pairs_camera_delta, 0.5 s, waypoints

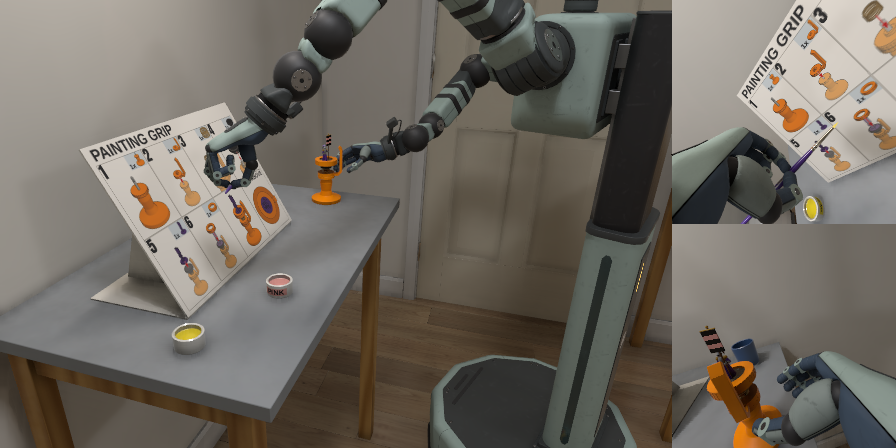R 18 -148 1300, -69 63 -36, -64 -29 72, 46, tips 13 10 105, 17 68 106, 3 68 105, -11 69 102. L -166 -52 777, -7 96 28, 99 5 10, 0, tips 15 -31 91, 16 -44 91, 6 -38 53, -9 -36 47. Base. Camera 1258, 0 -92 -40

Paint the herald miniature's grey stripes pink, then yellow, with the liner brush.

R: position x=+0 y=+0 z=+0 grip=+1 thumb thumb_x=+0 thumb_y=+0 thumb_z=+0 middle middle_x=+0 middle_y=+1 middle_z=+0 ring ring_x=+0 ring_y=+0 ring_z=+0 | L: position x=+55 y=-56 z=+108 rotation rx=-0.1 ry=+0.2 rz=-0.1 thumb thumb_x=+1 thumb_y=-9 thumb_z=-3 index index_x=+3 index_y=+13 index_z=-11 ring ring_x=+0 ring_y=+0 ring_z=+0 | base forward=+1 left=+1 turn_left=+0.1
